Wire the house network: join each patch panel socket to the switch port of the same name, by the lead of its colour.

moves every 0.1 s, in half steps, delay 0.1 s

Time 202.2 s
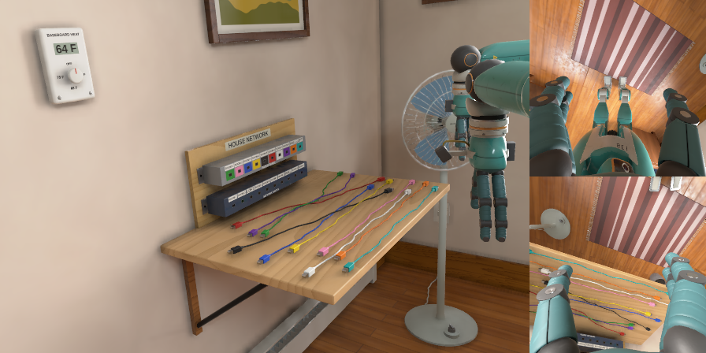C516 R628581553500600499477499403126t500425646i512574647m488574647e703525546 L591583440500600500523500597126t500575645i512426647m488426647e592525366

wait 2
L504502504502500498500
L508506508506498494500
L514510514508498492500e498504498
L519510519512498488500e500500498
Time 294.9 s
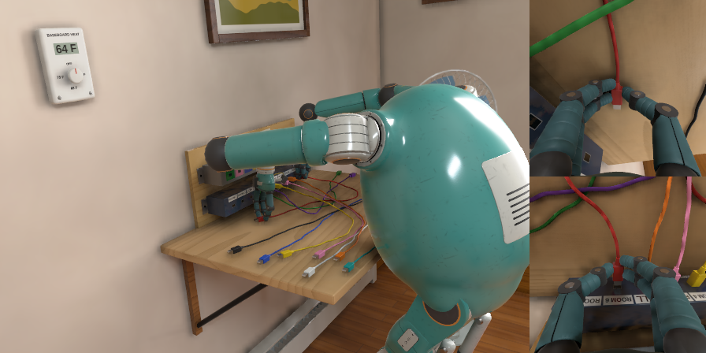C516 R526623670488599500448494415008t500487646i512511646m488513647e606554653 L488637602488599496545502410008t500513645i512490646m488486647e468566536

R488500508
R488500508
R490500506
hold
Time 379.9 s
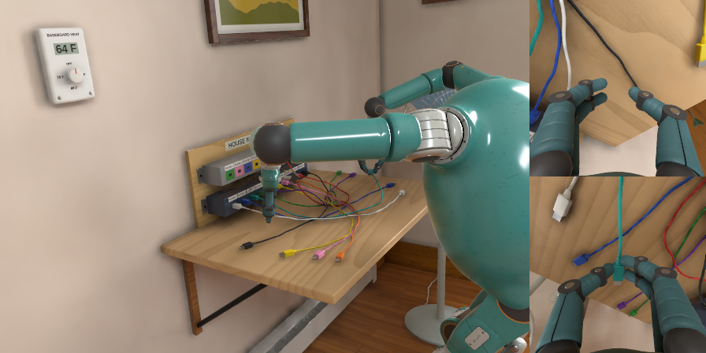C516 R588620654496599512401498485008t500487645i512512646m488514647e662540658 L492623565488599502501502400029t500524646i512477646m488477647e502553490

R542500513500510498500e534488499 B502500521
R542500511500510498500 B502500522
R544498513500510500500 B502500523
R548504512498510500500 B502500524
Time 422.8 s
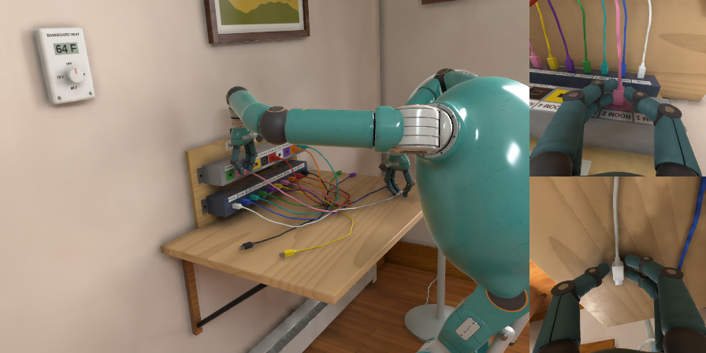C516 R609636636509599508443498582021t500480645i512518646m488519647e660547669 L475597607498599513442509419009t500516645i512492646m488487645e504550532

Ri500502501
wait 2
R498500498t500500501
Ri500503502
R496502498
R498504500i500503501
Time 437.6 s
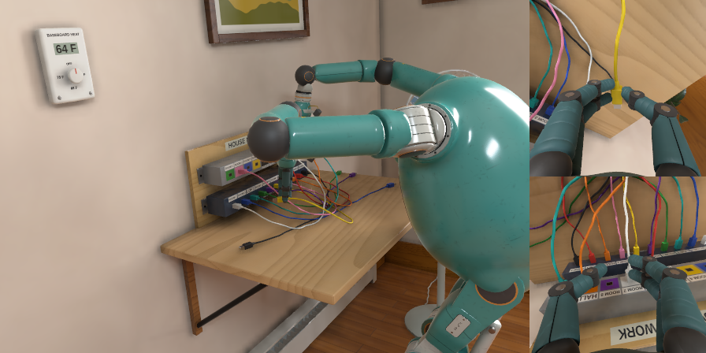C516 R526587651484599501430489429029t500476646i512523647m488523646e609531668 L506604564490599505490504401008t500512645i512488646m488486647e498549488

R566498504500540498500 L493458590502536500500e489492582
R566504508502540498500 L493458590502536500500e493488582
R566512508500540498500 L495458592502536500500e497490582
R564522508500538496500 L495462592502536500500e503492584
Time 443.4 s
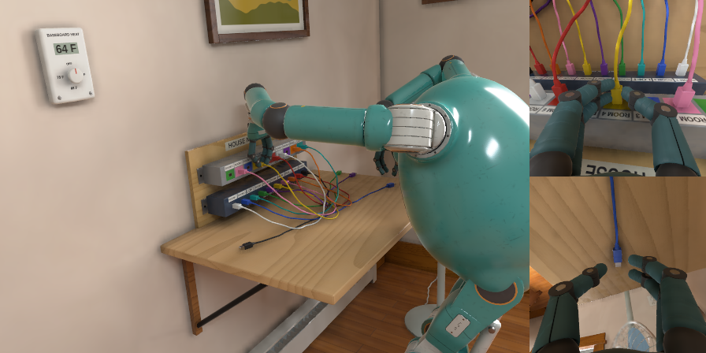C516 R606624662509599508444498583029t500476646i512523647m488523646e667536677 L488597625499599515433510426008t500512645i512488646m488486647e506549545

hold
R498518498t500502500i500499500m500499500
R496536496t500507498i500495499m500495499
R496544496t500502500i500498500m500499500
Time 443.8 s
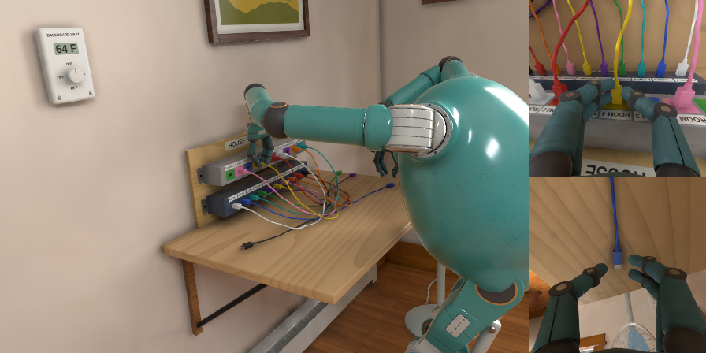C516 R606628662509599508444498583026t500478645i512521647m488522646e665538677 L488597625499599515434510426008t500512645i512488646m488486647e507549545

R498542498t500507498i500494499m500495499
R498536500t500499501i500499501m500499501e480510507
R500528500t500503499i500497499m500497499
R500516500t500498501i500501500m500500501
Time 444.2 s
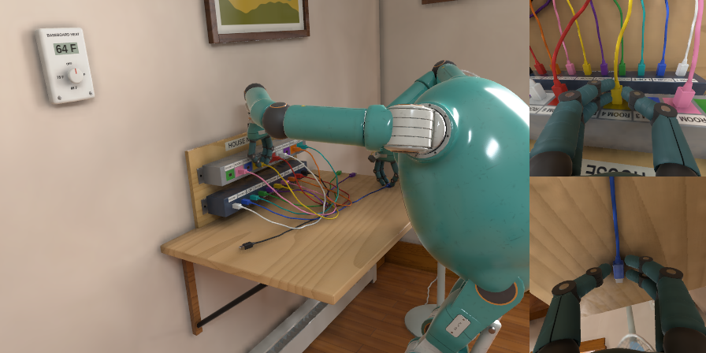C516 R605636661509599508444498583019t500482645i512518646m488519646e661540679 L488597625499599515433510426008t500512645i512488646m488486647e506549545

Rt500498501i500501500 L502500500
Ri500502501
Ri500503501
Rt500497501
Ri500503502
hold
Rt500496502i500504502
Rt500502501i500499501m500495500
R502502498t500504501i500496501m500494500
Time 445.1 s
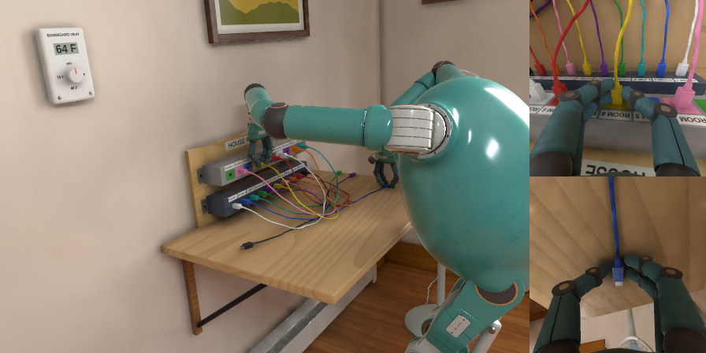C516 R605636661509599508444498583019t500481646i512517646m488518647e661540679 L488597625498599515433510426008t500512645i512488646m488486647e506549545

R502502498t500505500m500494500
Rt500506500i500494500m500494500
Rt500501499i500494499m500499499
Ri500494499m500499499
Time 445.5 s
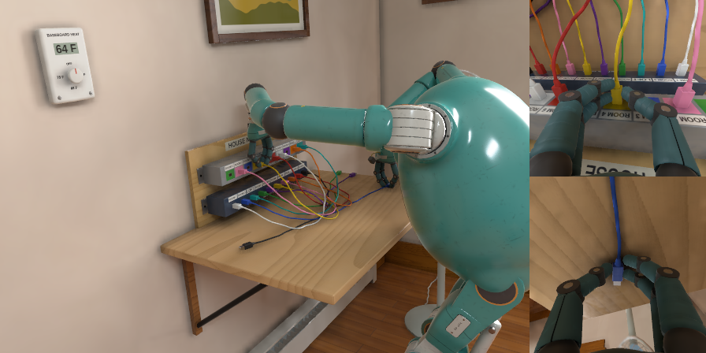C516 R605636661508599508444498583011t500485646i512513647m488514648e662540679 L488597625499599515433510426008t500512645i512488646m488486647e506549545

Ri500494500
R502502498
Ri500495500
Rt500503499i500498499m500497499
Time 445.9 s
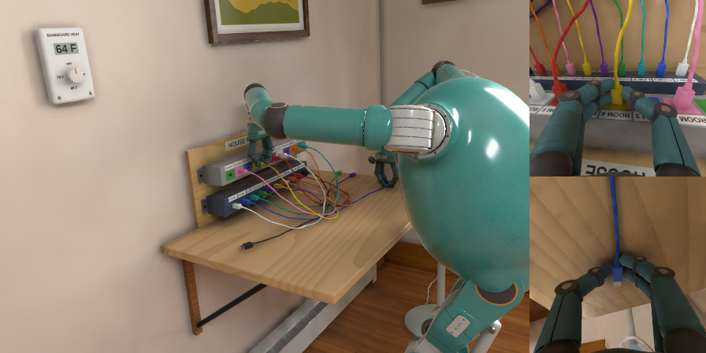C516 R605636661508599508444498583012t500483646i512510647m488514647e662540679 L488597625499599515433510426008t500512645i512488646m488486647e506549545

Rt500510496i500494497m500492497
R502504498500500498500t500515493i500490495m500488495
R502502498t500516493i500488495m500487495
hold
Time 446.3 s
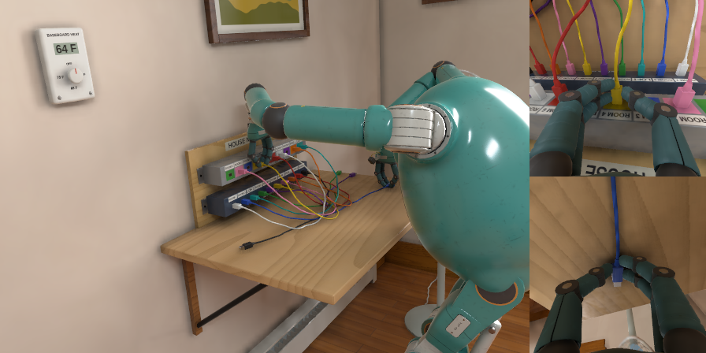C516 R605636661509599509444498583008t500486644i512510646m488513646e661541679 L488597625499599515433510426008t500512645i512488646m488486647e506549545

hold
hold
R500476496500498500500 Lt500486494i500510496m500512495
R496454488500494500500 Lt500496497i500502498m500504497
R483452463500482500500t500510497i500492497m500491497 Lt500507500i500492500m500495499
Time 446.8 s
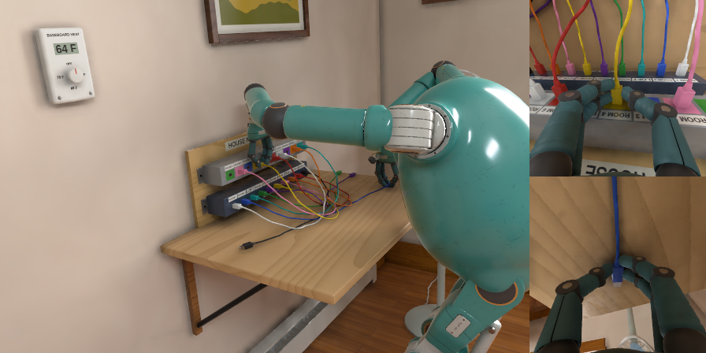C516 R605633661509599509443498582008t500486644i512509646m488513646e663539678 L488597625499599515433510426008t500513645i512488646m488486647e506549545

R470464435500470498500 L502496498t500511501i500489501m500492500
R463472419500462498500t500510496 L506478492t500511500i500489501m500491500
R461478415500460500500e420496507 L509460480500498500500t500506500i500494500m500495500
R461480415500460500500e408494501 L524458453498490500500i500498500m500498500
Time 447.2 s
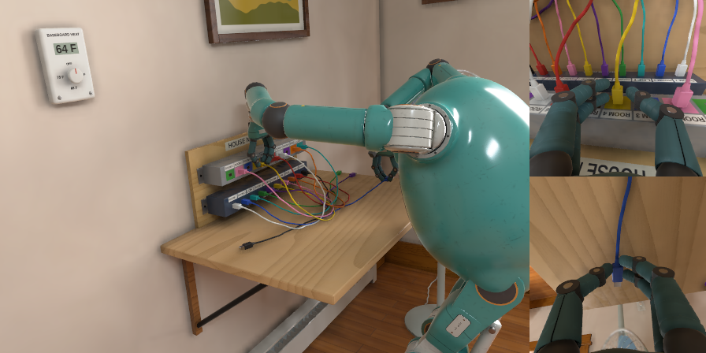C516 R599625646507599511425498567009t500486645i512510646m488513647e649538680 L489594624498599515434510426028t500523645i512478647m488478646e505547543

R461480417500462500500 L536468425498480500500
R459480419498462500500 L531484405498474500500
R457476423498462500500 L523486395498470502500
R456476429500462500500 L514502391496470500500
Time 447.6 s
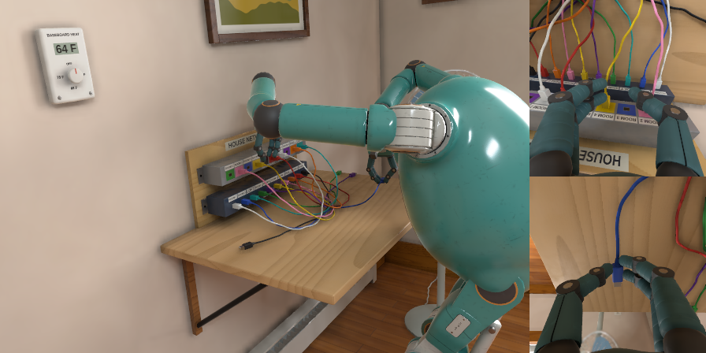C516 R590621629503599512409498542009t500486645i512510646m488513647e629538677 L496588608495599514446509417030t500524645i512477646m488477646e499546524

R454472434500460500500 L508516392496470500500e485498400
R450470436498460500500 L504530394496470500500
R450468440498462500500 L505538396496470500500
R448468442500462500500e431478458 L505544398496470500500
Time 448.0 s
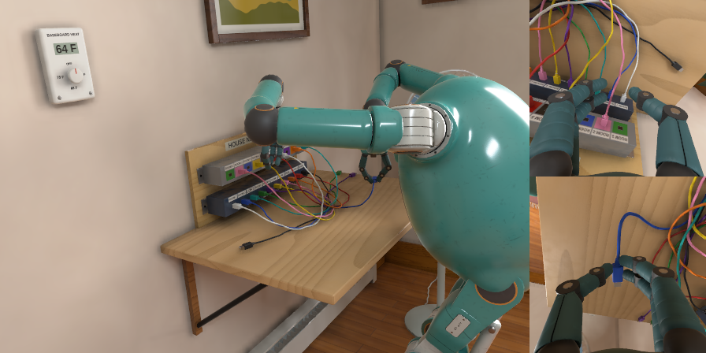C516 R580614614500599512401498514009t500486645i512510646m488513647e611535670 L498592584491599510466506406030t500524645i512477646m488477646e497546502

R448468446500462500500e438476456 L505542400498470500500
R446466450500460500500 L505544398498470500500
R445464458500462500500 L505544402496470500500
R445466470500462500500 L503556412496470498500
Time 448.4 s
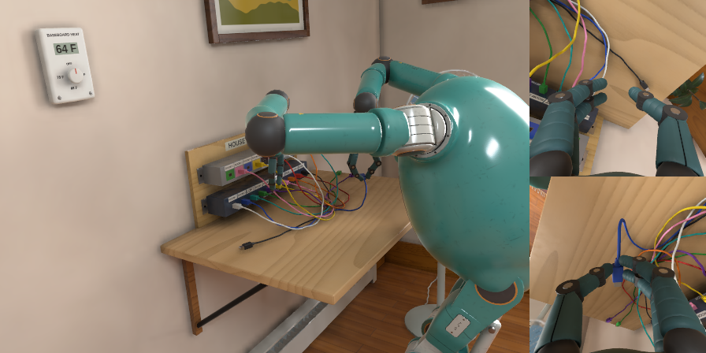C516 R568607603497599512401498484009t500486645i512510646m488513647e599530661 L499601562488599506488505401030t500524645i512477646m488477646e500547482

R447466478498464502500 L502566426496472498500
R458474487498472502500 L502572440496474500500
R470482493500482500500 L502572448498476500500
R484490497500490500500 L503558462498482500500
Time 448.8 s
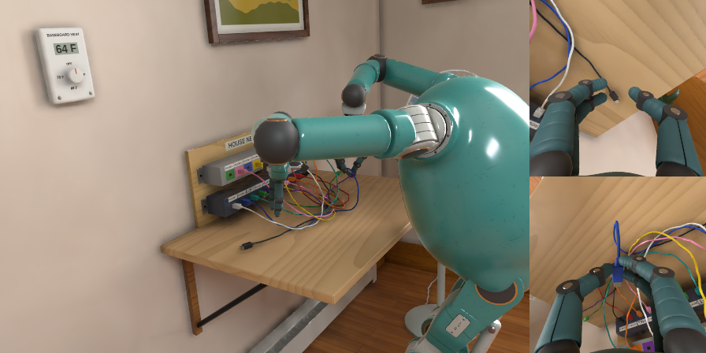C516 R558601598494599510408498462009t500486645i512510647m488513647e595529658 L500615546488599501509503400030t500524645i512477646m488477646e504549470

L501540474498488500500
L500522486
L500506496500498500500
hold
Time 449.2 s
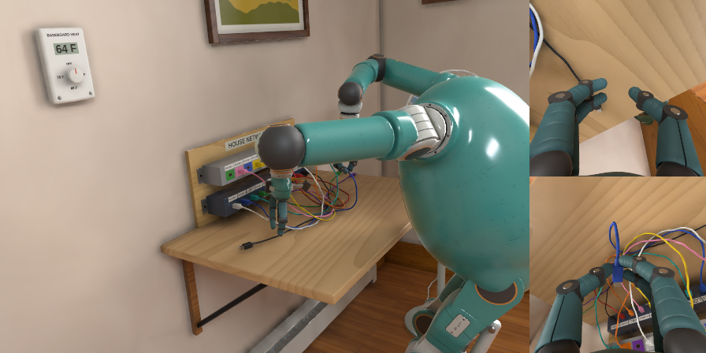C516 R557600598493599510409498459009t500486645i512510646m488513647e595529658 L500623541488599500516502401030t500524645i512477646m488477646e505550468

L500500500
B501501500
B508504500
B521510499
B535517499
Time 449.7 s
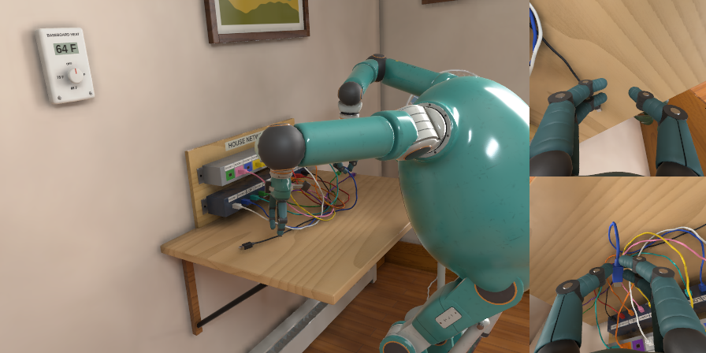C516 R555600598493599510409497459009t500486645i512510646m488513647e591529658 L498622541487599500516502401030t500524645i512477646m488477646e501550469

B544522499
B545523499
B539519499
R506498498502500500500 B527513500
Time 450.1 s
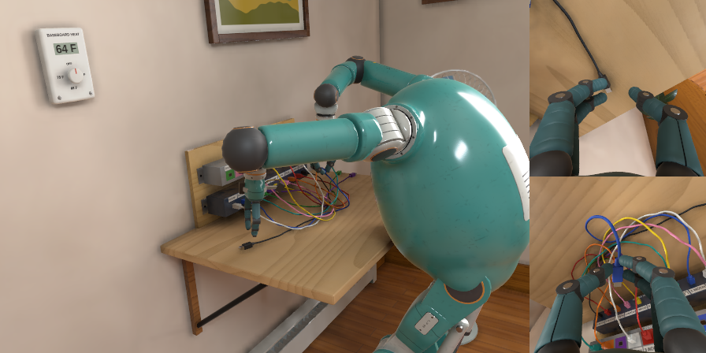C516 R533600602494599510409498460009t500486645i512510646m488513647e571529662 L477623546488599500516502401030t500524645i512477646m488477646e480550473

B511506500
hold
hold
hold
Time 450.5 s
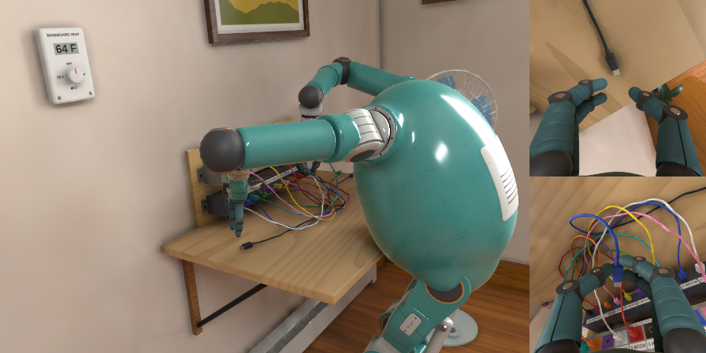C516 R529600603494599511409499460009t500486645i512510646m488513647e567528662 L472623546488599500516502401030t500524645i512477646m488477646e477550473

hold
hold
hold
hold
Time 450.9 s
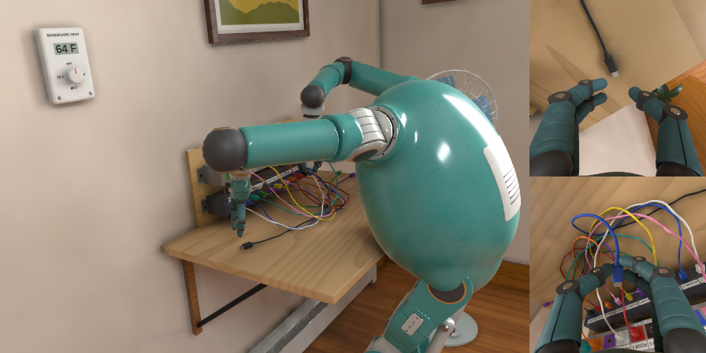C516 R529600603494599511409498460009t500486645i512510646m488513647e567528662 L472623546488599500516502401030t500524645i512477646m488477646e477550473

R486492502498492500500 L520500487
R468482505498482500500 L535502477
R452474506498474502500 L539500475
R442468506496468502500 L531500479
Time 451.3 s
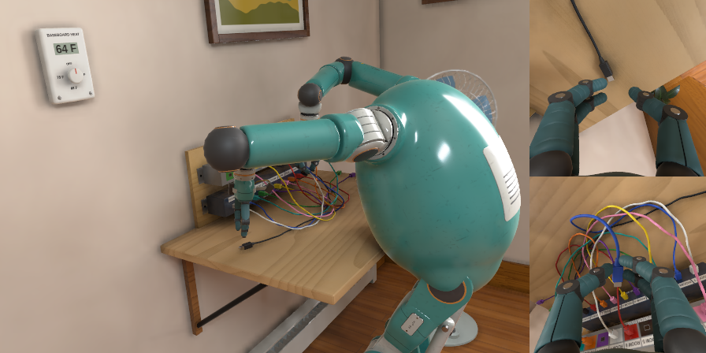C516 R524597603492599509413498451009t500486645i512510646m488513647e567528662 L477623543488599500516502401030t500524645i512477646m488477646e479549470

R436464508494464502500 L520500489
R432462510494462504500
R430466510496462504500 L500500500
R428472510496464502500
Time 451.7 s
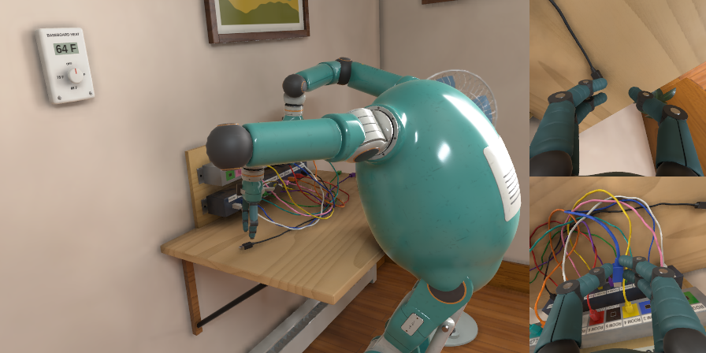C516 R510590605489599502429494430009t500486645i512510646m488513647e565529660 L481623541488599500516502401030t500524645i512477646m488477646e480548469

R424492513496468502500
R426514514496476502500e473518479
R443538518498486502500t500512495i500490496m500489496
R461548521t500511495i500491496
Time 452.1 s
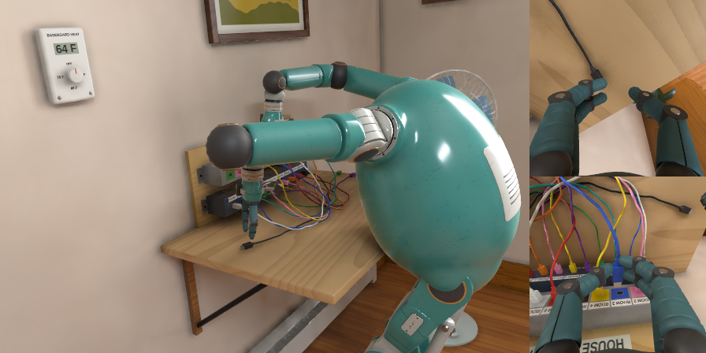C516 R494590607488599497445491417008t500486645i512510646m488513647e560534656 L481623541488599500516502401030t500524645i512477646m488477646e480548469

R471540523t500511496m500490497
R473520521
R482508513
hold
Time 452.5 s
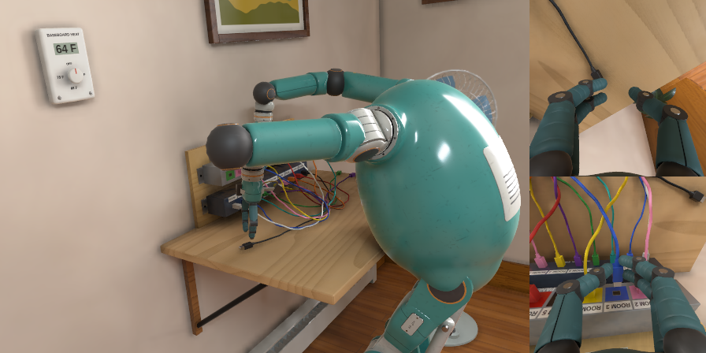C516 R488597612488599497446491417008t500486645i512509646m488513647e558538655 L481623541488599500516502401030t500524645i512477646m488477646e480548469

hold
hold
hold
R494498506502500500500
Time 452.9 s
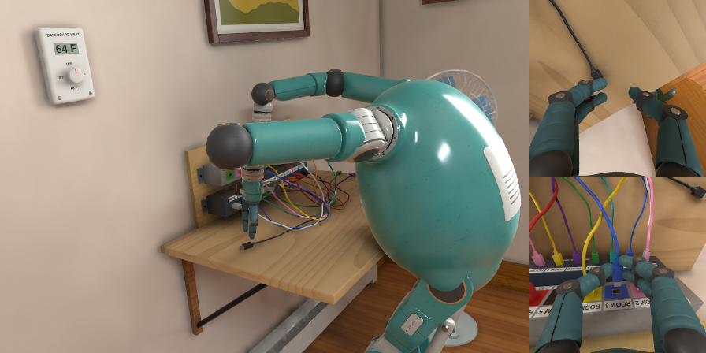C516 R488597612488599497446491417008t500486645i512509646m488513647e558538655 L481623541488599500516502401030t500524645i512477646m488477646e480548469

R488498510502498498500
R486498510
R486500510
R486500510
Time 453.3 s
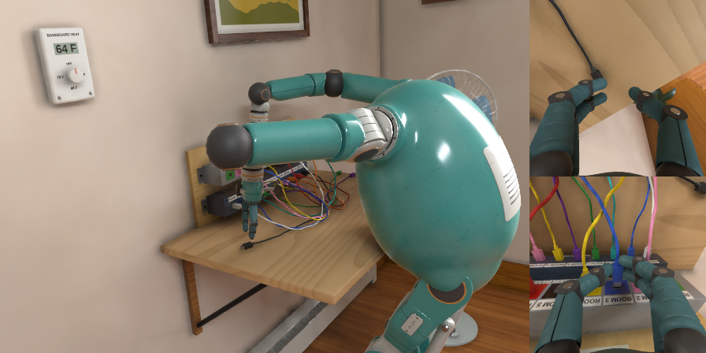C516 R485597614489599497446492416008t500486645i512509646m488513647e557538654 L481623541488599500516502401030t500524645i512477646m488477646e480548469

R488500508
R492500506t500512495i500491496m500489495
R494500504t500514494i500489496m500488495
Rt500515493i500488495m500487494
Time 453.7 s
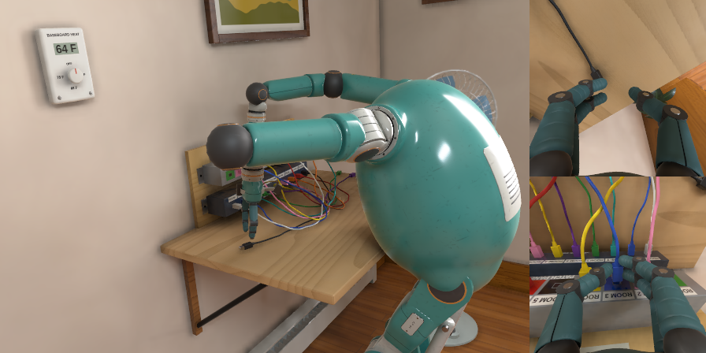C516 R484597615489599497447492416008t500486645i512509646m488513647e556539653 L481623541488599500516502401030t500524645i512477646m488477646e480548469

Rt500516493
hold
hold
R490500508
R484498513
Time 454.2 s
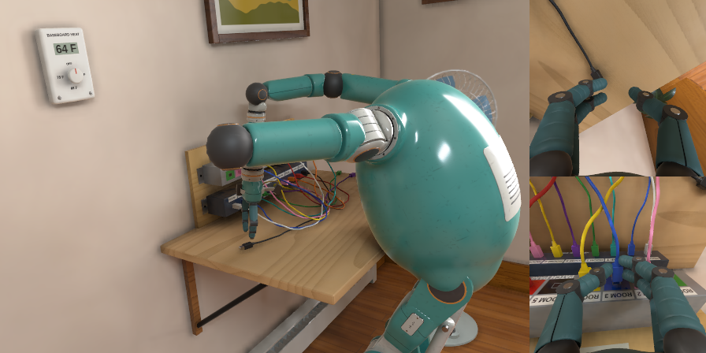C516 R483597615489599497447492416008t500486645i512509646m488513647e556539653 L481623541488599500516502401030t500524645i512477646m488477646e480548469

R480498515
R479500517
R482500515
hold
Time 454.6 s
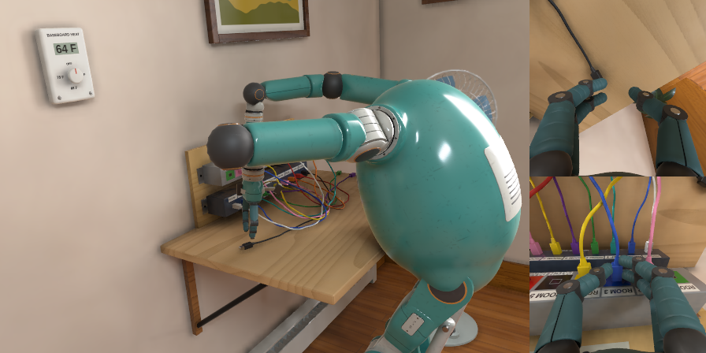C516 R482597616490599497447492416008t500486645i512509646m488512647e555540652 L481623541488599500516502401030t500524645i512477646m488477646e480548469

hold
R490500508
R496500504
R500500502
R502500498
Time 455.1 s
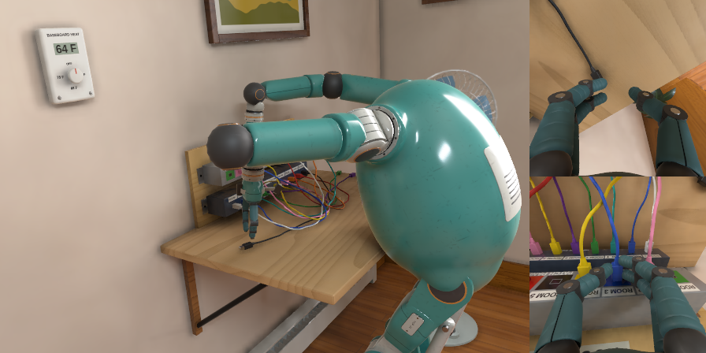C516 R482597616489599497447492416008t500486645i512509646m488513647e555539653 L481623541488599500516502401030t500524645i512477646m488477646e480548469

R502500498
hold
Rt500511496i500492497m500491497
hold
Rm500490496
hold
Rt500513494i500490496m500489495
Rt500515493i500489495m500488495
hold
Rt500510496i500495497m500493497 L498500506500492500500
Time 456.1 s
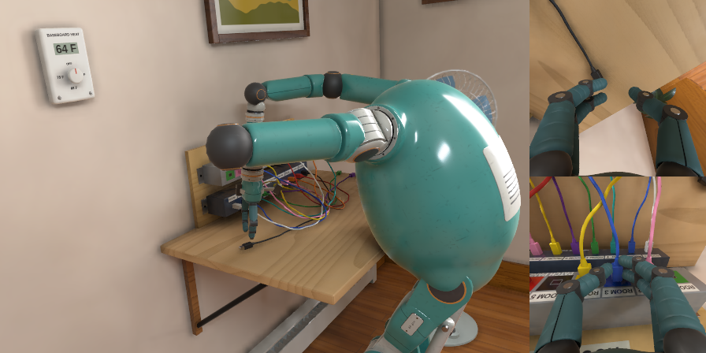C516 R483597616489599498446492416008t500486645i512509646m488513647e556539653 L481623541488599500516502401030t500524645i512477646m488477646e480548469

Rt500499499i500505500m500502499 L498502512500484500500
Rt500492500i500513500m500509499 L497502520500478500500
R502496498t500491501i500513501m500510500 L495502522500474500500
R508478498t500491500 L493504524500472500500
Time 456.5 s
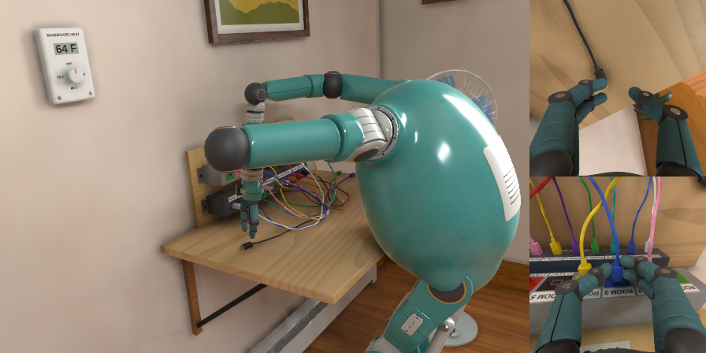C516 R483597616489599497446492416018t500481645i512516646m488517646e556539653 L480623544488599498529502404030t500524645i512477646m488477646e477551473

R518460495500502500500t500496500i500504500m500503500e514470508 L493504524500472500500
R544458493502512500500t500499500 L495502524500472500500
R572468492502522500500t500501500 L495502522500474500500
R580480511502528500500 L497502518500480500500
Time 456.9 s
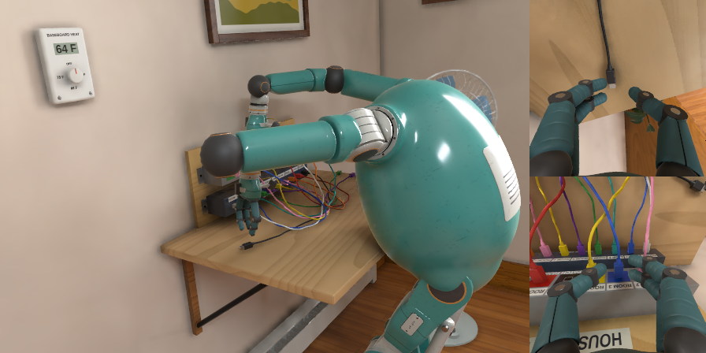C516 R490589615488599499442492419030t500476645i512522646m488522646e561533657 L478624549489599496548502412030t500524645i512477646m488477646e474555480

R579490533502530498500 L496502514500486500500
R568494554502530498500e560484546 L498502508500492500500
R556494564502528498500e561484542
R550492566502528498500
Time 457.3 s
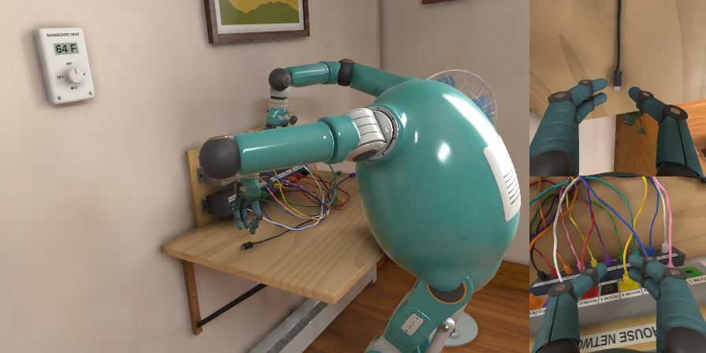C516 R505587623488599503425494434029t500476645i512522646m488522646e574529668 L478625552489599495556501417030t500524645i512477646m488477646e473556482

R550494566502526498500
R550494568500526498500
R548494568500526498500
R548494568502526498500
